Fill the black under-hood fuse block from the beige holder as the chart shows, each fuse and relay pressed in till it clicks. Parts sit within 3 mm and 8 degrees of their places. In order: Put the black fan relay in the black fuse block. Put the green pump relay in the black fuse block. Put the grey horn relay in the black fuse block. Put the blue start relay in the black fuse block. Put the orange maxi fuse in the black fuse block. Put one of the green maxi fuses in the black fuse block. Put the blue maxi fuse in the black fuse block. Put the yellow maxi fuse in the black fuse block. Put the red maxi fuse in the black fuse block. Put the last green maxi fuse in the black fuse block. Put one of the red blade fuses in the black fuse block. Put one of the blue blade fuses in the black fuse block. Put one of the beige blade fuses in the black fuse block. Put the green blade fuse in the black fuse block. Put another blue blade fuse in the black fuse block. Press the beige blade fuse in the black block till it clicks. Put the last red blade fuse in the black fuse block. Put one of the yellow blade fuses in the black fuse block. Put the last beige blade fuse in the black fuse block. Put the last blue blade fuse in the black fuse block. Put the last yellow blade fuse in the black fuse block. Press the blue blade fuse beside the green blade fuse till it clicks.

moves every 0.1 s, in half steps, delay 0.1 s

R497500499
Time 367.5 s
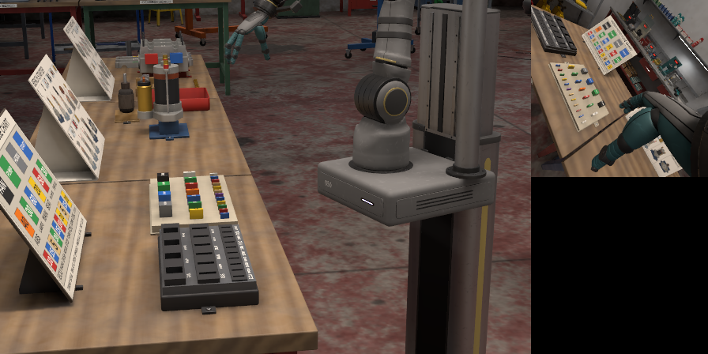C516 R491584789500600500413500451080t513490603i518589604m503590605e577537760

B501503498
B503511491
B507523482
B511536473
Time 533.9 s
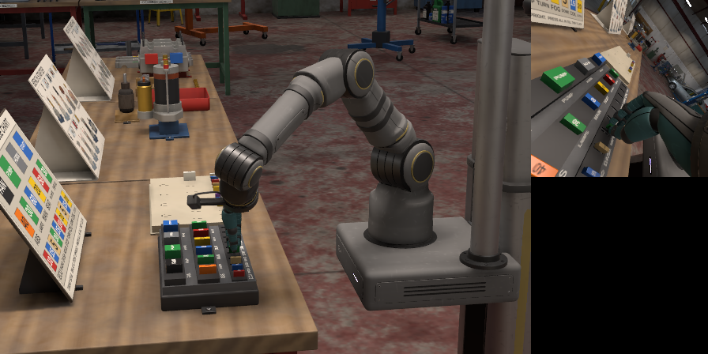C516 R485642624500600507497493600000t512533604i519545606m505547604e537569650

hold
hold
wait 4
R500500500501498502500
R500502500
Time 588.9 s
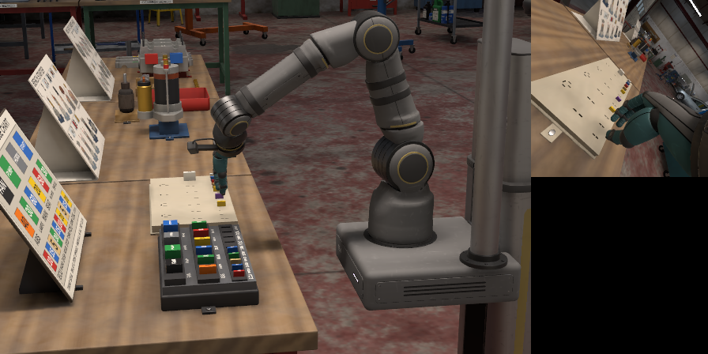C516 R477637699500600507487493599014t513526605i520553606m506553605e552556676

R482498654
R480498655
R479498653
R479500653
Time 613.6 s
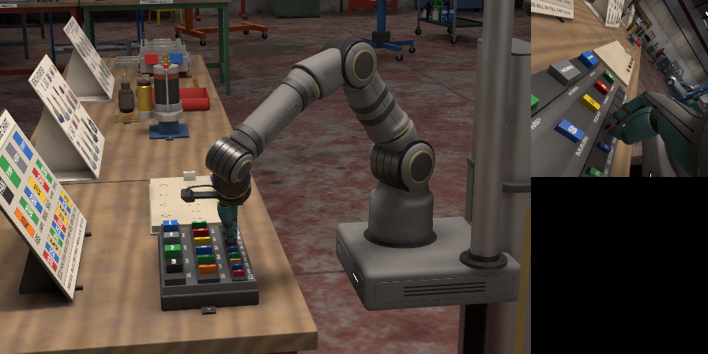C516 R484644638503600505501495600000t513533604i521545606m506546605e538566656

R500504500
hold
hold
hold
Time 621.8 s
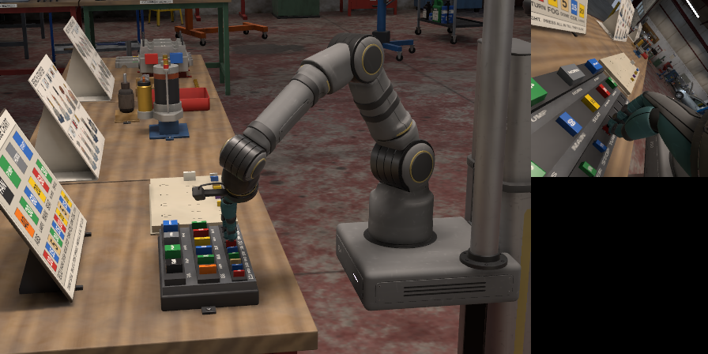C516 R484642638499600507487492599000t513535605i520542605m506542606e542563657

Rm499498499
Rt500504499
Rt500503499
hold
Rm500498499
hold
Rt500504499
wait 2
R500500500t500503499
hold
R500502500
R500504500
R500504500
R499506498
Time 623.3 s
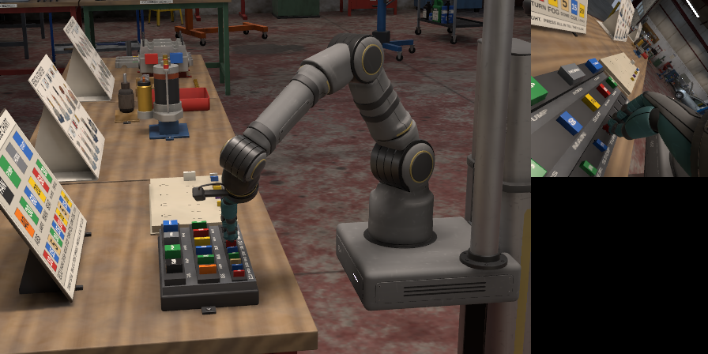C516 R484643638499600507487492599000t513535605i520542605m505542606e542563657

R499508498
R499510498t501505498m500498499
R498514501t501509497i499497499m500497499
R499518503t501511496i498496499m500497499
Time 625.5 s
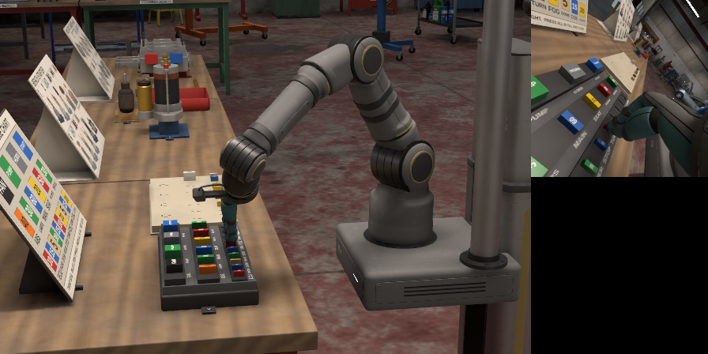C516 R484642637499600507487493599000t512534605i520537604m506539604e542564657

Ri500503501
Rt501506498
Ri500501500
hold
Rt501507498i500499500m499499499
Rt500505498i500501500
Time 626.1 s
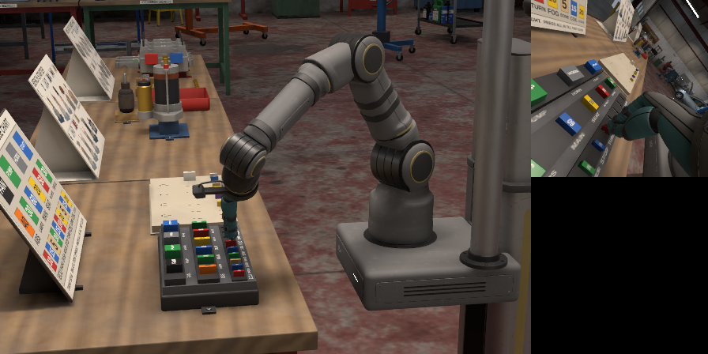C516 R484641637499600507487492599000t513534605i520540605m506541605e542563657

Rt500504499m499500500
Rt500504499
Rt500505498i499498499m500499499
R499502503m501499499
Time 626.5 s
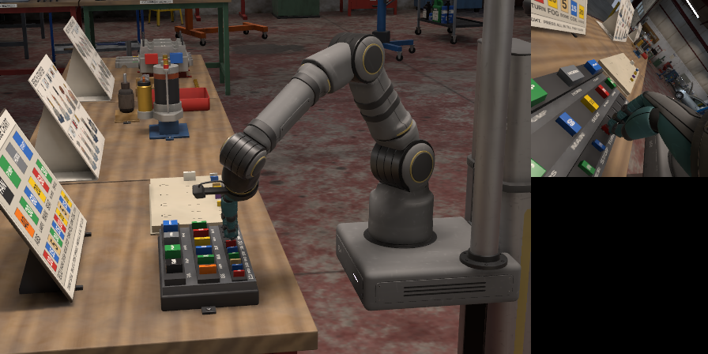C516 R484641637499600507487492599000t513536605i520542605m505541605e542563657

R499504503
R499506503
R499508503
R499508503m499499500
R499508503
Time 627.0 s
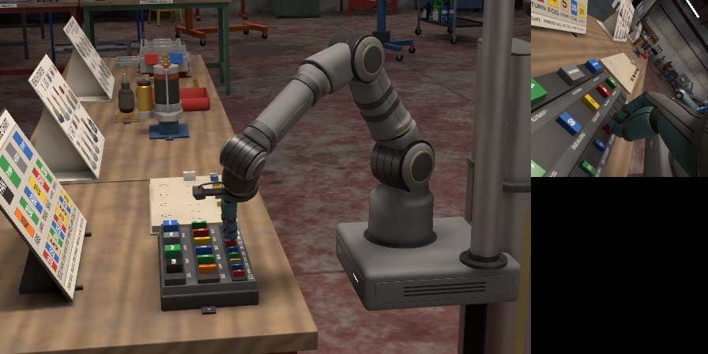C516 R484642638499600507487492599000t513536604i520542605m506541605e542563657

R499508503i500498500
R499508503t501504499
R498510501t501507498i499497499m500498499
R498512501t501511496i498495498m500496498
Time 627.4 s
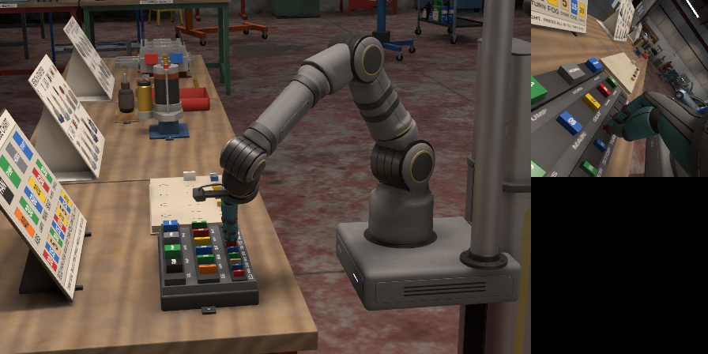C516 R484643638499600507487492599000t513536604i520541605m505541604e542563657

Rt501512496
hold
hold
R498508501
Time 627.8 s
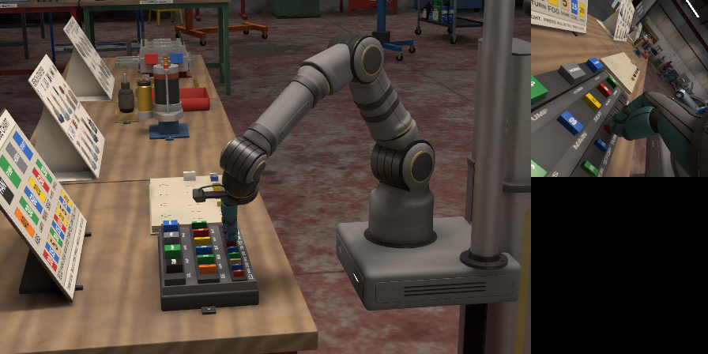C516 R484643638499600507487492599000t512536604i519541605m505540604e542564656

R498504501t501510496
Rm500498499
R496504502i499496498
Rm500497499
Rt501511496i499495498
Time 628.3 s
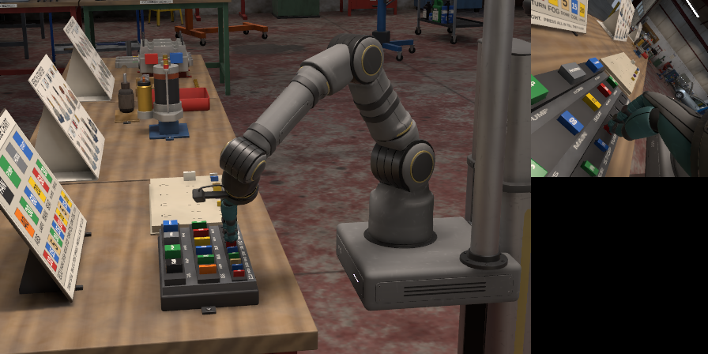C516 R484643638499600507487492599000t512536604i519541605m505540604e542564656

R496508500
R496510500
R498512501
R498514501t501510496i499496498
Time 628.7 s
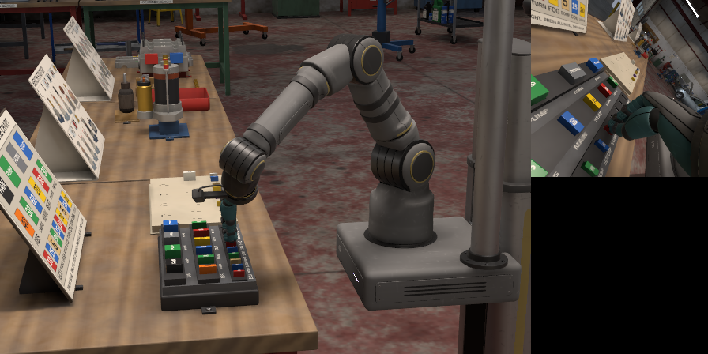C516 R483643638499600507487492599000t513536604i520541605m505539603e541564656

hold
R498514501
Rt501511496
Ri498496499
hold
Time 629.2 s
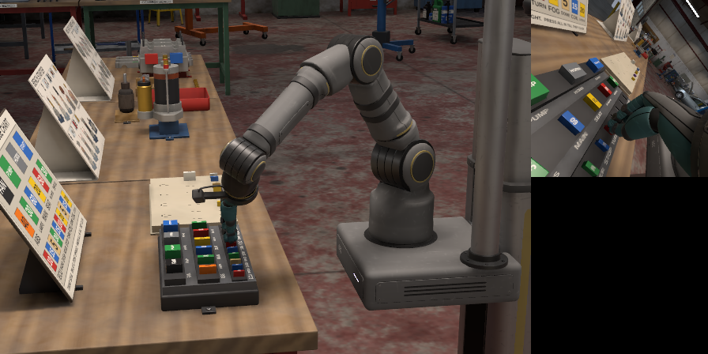C516 R484643638499600507487492599000t513536604i520540604m505539603e541564656

hold
Rt501509497i499497499m500499500
Rt501508497
Ri499498499
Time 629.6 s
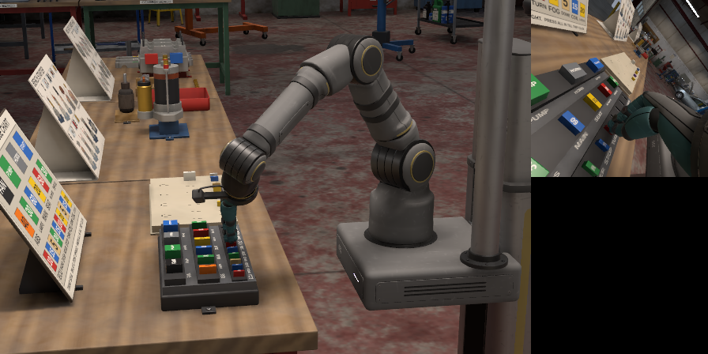C516 R483643638499600507487492599000t513536604i520540605m505539603e541564656

hold
Rt501509497
R498514501i499497499m500498500
R499514503
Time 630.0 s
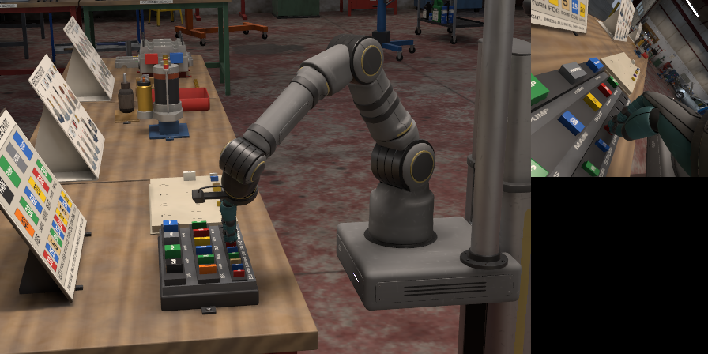C516 R483644638499600507487492599000t513536604i519540605m505539603e541564656

R499516503
Rt501507498i499498499m500499500
R499514503
hold
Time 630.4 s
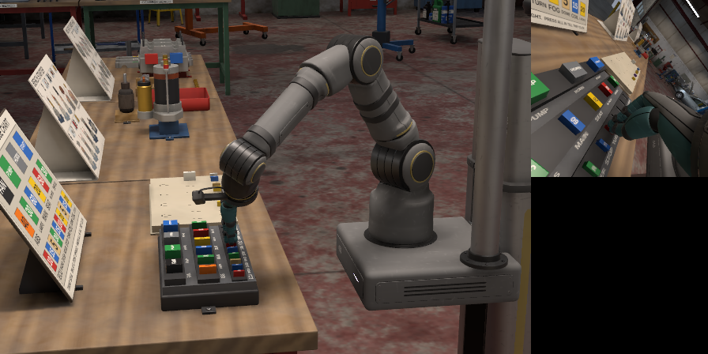C516 R483644638499600507487492599000t513536604i519540605m505539603e541564656

Rt501506498
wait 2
R499506503
R499498503
R499490503
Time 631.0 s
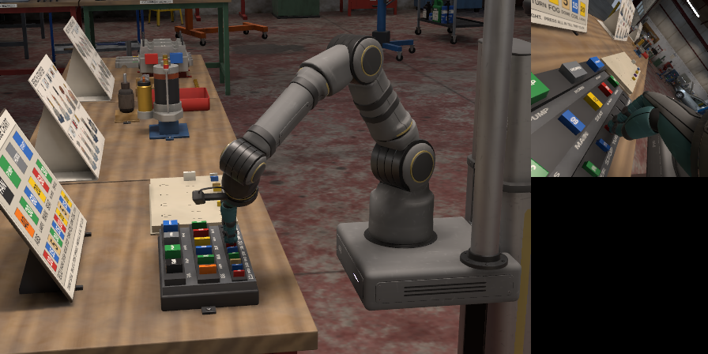C516 R484644638499600507487493599000t513536604i519540605m505539603e541564656

R498484501
R498480501m500499500
R498482501t501506498m500499500
Ri500499500
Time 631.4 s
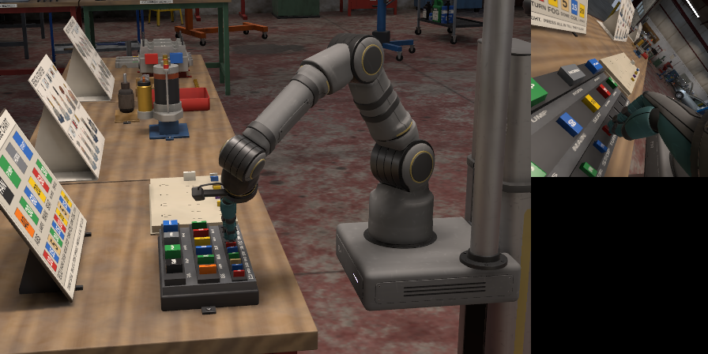C516 R483642638499600507487493599000t513535605i519540605m505540605e542564657

R499494503
hold
hold
Rt500506498
Rt500503499i500499500m500501500
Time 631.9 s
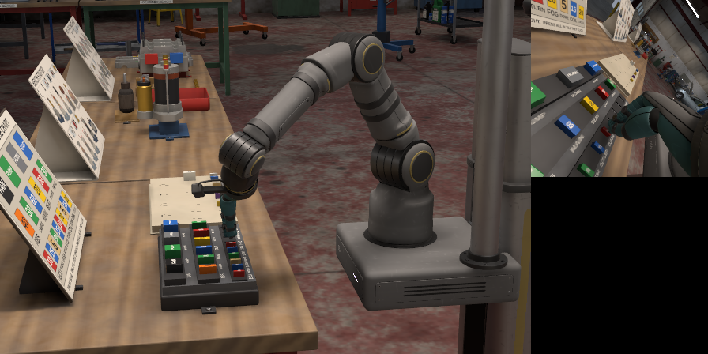C516 R483641638499600507487492599000t513536605i520541605m506541605e542563657

hold
Rt500502499m499501500
hold
Rt500503499
Rt501504499m500499500
hold
hold
Rt500503499
Rt500502499
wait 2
R498492505t500503499
R499486514t500501499i500503500m500502500
R495480534t500495500i501506501m500508501
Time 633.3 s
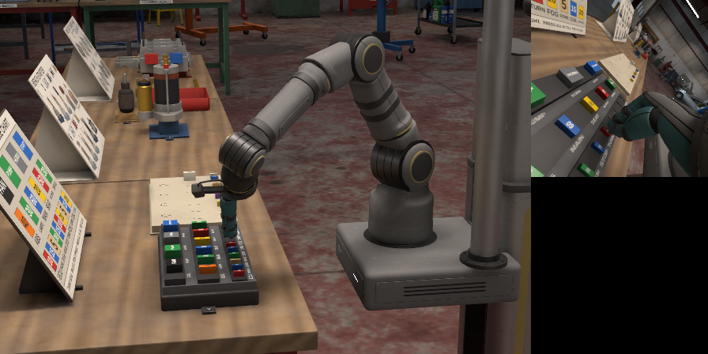C516 R483641638499600507487492599000t513535604i520541605m505541605e542563657

R492480558t500491500i501510501m500511501
R488484590t500491500i502511500m500510500
R488490615i500510500
R487494629m501502500
